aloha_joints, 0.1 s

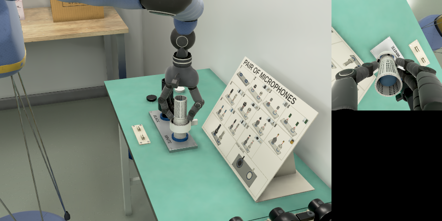R joints 95 54 -115 118 -70 -7 16, 625 -325 911, -1 0 -100, -72 70 1, 43, tips 0 -34 177, 15 32 178, -15 32 178. Torso joints 798. Base. Camera 138 -1417 1576, 32 82 -48, 93 -37 0
[1.662, 0.943, -2.005, 2.059, -1.230, -0.115, 0.286, 0.28, 0.000, -0.034, 0.177, 0.015, 0.032, 0.178, -0.015, 0.032, 0.178, 0.798, 0.000, 0.000, 0.000]

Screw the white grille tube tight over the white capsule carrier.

[1.675, 0.944, -2.022, 2.064, -1.213, -0.116, -0.119, 0.29, 0.000, -0.034, 0.177, 0.015, 0.032, 0.178, -0.015, 0.032, 0.178, 0.796, 0.000, 0.000, 0.000]
